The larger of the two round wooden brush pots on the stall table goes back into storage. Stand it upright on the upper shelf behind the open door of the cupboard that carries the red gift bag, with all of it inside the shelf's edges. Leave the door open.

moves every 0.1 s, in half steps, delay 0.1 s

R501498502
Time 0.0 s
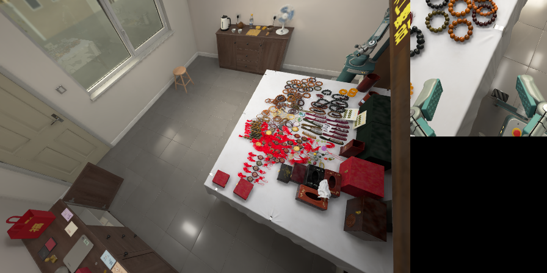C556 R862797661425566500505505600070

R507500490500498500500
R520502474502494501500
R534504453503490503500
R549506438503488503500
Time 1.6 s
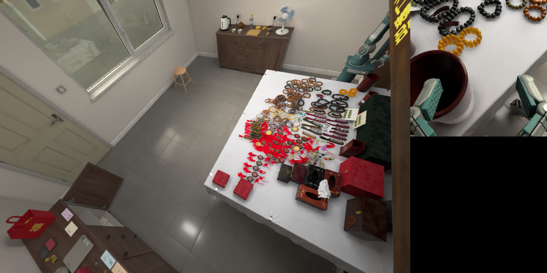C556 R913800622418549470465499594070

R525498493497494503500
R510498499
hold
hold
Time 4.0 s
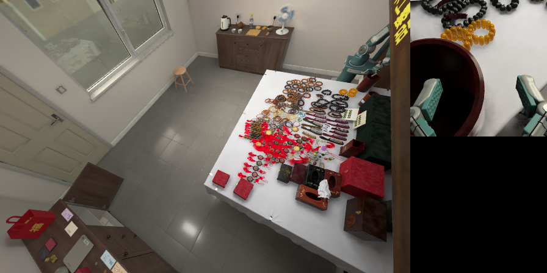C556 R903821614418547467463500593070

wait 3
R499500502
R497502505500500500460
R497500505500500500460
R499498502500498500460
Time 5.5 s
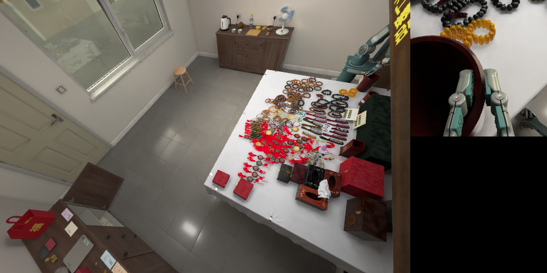C556 R903821614418547467462499593010

R488438501
R478424502496498499500
R452430501496494499500
R429446497498490501500
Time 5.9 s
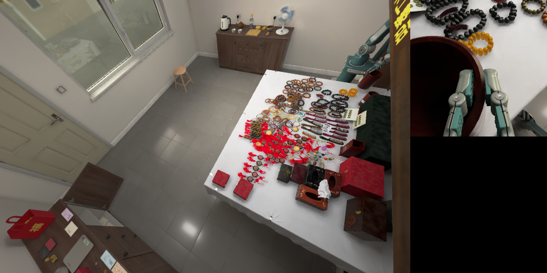C556 R897807614419548465460500592010

R420462498498488501500
R427470498498488499500
R437476499498490499500
R448478498498490501500
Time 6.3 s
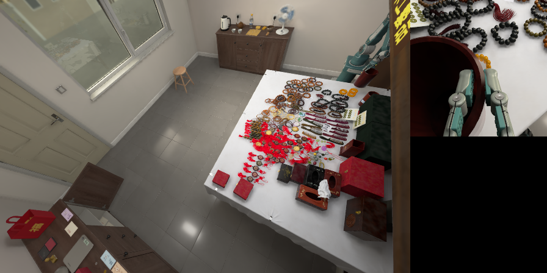C556 R881801613423548459453499588010

R458482499498492501500
R466486499498494499500
R482490501
R494492502
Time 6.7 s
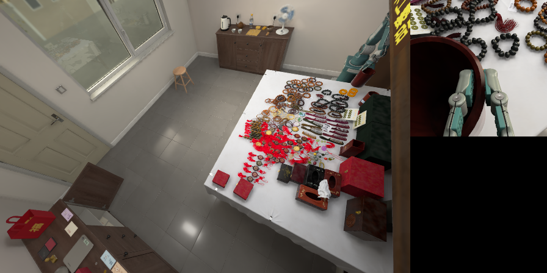C556 R873799612425548455448499586010

hold
hold
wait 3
R501494504496500499500
hold
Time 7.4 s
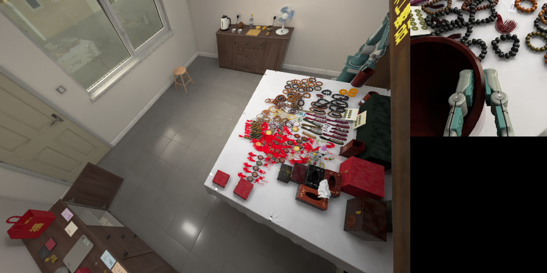C556 R874799612424547455449500586010

hold
hold
E494499
E476495
E448489
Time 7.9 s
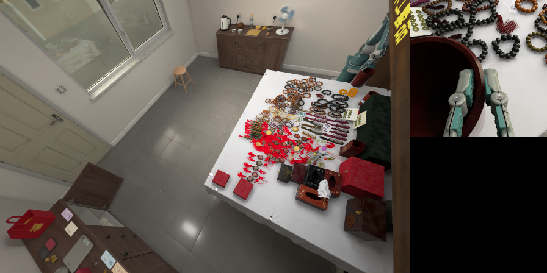C556 R874799612424547455449500586010

E417483
E388477
E365473
E348469
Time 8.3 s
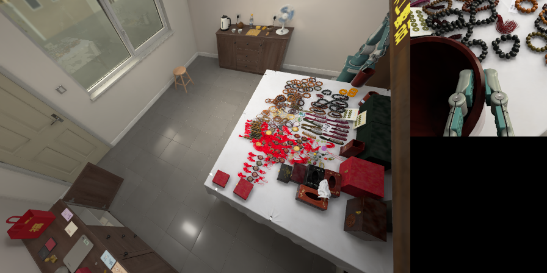C556 R874799612424547455449500586010

E340467
E341467
E350469
E368473
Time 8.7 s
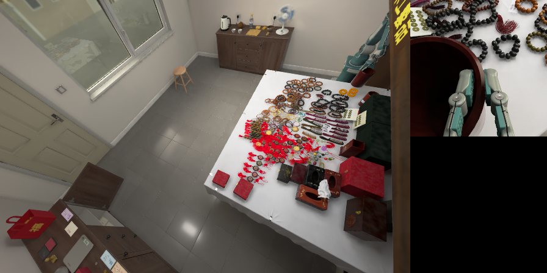C556 R874799612424547455449500586010

E392478
E423484
E456491
hold
